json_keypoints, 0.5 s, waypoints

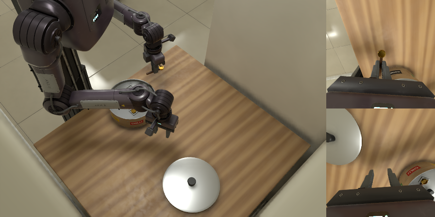R 399 -163 962, -1 1 -100, -100 7 1, 40. L 265 135 951, 2 -2 -100, 72 -70 2, 7. Base. Camera 590 -715 2016, -18 52 -84, 95 32 0
{"right": {"points": [399.6, -164.2, 1082.1, 428.6, -165.3, 961.9, 369.0, -160.9, 962.3]}, "left": {"points": [263.0, 136.9, 1070.5, 274.6, 125.6, 950.9, 255.4, 144.3, 950.3]}, "base": [0.0, 0.0, 0.000]}

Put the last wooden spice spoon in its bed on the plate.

{"right": {"points": [492.5, -237.3, 1070.6, 521.0, -228.6, 950.6, 463.4, -244.8, 950.7]}, "left": {"points": [238.1, 128.1, 1080.1, 256.0, 101.4, 964.0, 253.1, 121.0, 960.8]}, "base": [-0.2, -0.1, 0.000]}
